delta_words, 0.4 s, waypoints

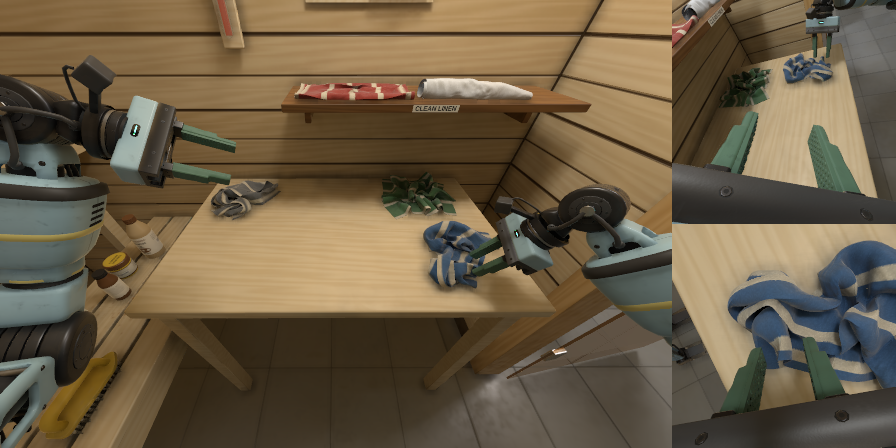R 322 403 318, -39 90 19, 26 -9 96, 37. L -178 166 334, 88 40 24, 0 50 -86, 50. Base. Head 0 42. Camera 1263, 0 67 74, 100 0 0

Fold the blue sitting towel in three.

R left 3 down 26 near 1 L right 0 B500500500 E499500
